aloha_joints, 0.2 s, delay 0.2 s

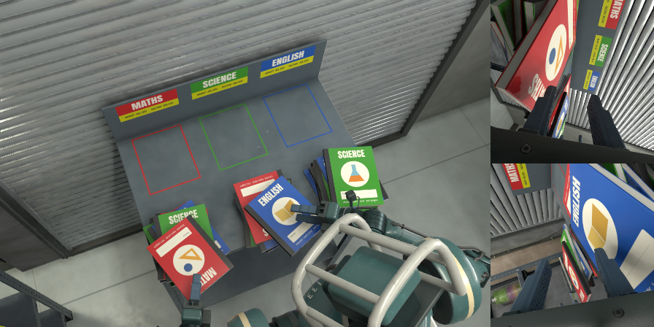R joints -2 41 -31 136 37 -36 -93, 373 -52 1016, 58 74 -34, -20 -28 -94, 53. L joints -44 108 -38 140 -86 -67 50, 293 275 1012, 88 -41 -23, 19 -12 97, 39. Torso joints 484. Base. Camera -15 287 2302, 41 -18 -90, -37 -93 2
[-0.761, 1.879, -0.657, 2.446, -1.502, -1.178, 0.872, 0.35, -0.041, 0.715, -0.536, 2.370, 0.644, -0.637, -1.630, 0.49, 0.484, 0.000, 0.000, 0.000]

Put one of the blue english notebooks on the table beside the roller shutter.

[-0.816, 1.415, -0.712, 2.272, -1.786, -1.248, 0.782, 0.27, -0.642, 0.716, -0.315, 2.421, 0.127, -0.108, -1.401, 0.27, 0.484, 0.000, 0.000, 0.000]
